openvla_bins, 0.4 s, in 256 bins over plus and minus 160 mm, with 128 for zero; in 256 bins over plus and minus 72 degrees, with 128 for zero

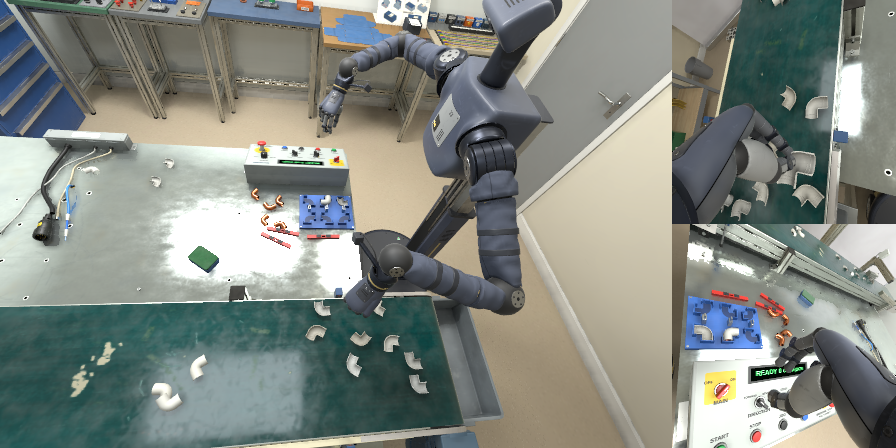R -18 -397 1152, -12 55 83, -52 67 -52, 32, tips 15 23 125, 24 70 125, 7 70 125, -10 40 66, -21 39 60. L 62 207 783, 10 36 93, 74 -65 17, 0, tips 15 -38 124, 17 -51 125, 7 -44 69, -10 -41 61, -21 -40 56. Base. Camera 1011, 13 -55 -83

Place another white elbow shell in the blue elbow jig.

128 128 128 128 128 128 84 128 128 128 128 128 128 128 128 128 128 128 128 128 128 128 86 53 161 129 136 141 0 128 128 128 128 128 128 128 128 128 128 128 128 128 128 128 128 128 128
